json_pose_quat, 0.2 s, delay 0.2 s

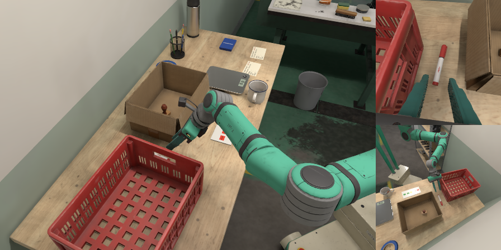R 628 -458 114, 44 -34 -83, -71 -69 -10, 40. Camera 854 217 953, -27 -64 -72, -92 39 0
{"arm": {"position": [0.628, -0.458, 0.114], "rotation": [0.068, 0.876, -0.385, 0.281], "gripper": 0.040}}

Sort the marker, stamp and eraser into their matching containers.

{"arm": {"position": [0.641, -0.465, 0.052], "rotation": [0.068, 0.874, -0.385, 0.289]}}
